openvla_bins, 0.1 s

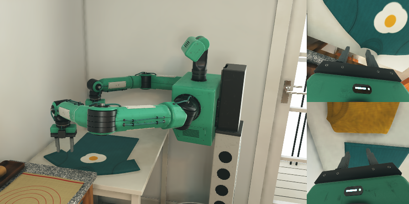R -345 101 1859, -3 95 32, 100 1 6, 52. L -417 224 1464, -2 95 32, 100 0 6, 52. Base. Camera 1586, 3 -95 -32

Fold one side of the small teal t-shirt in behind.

129 132 128 129 136 131 114 127 133 131 128 138 131 114 128 128 128
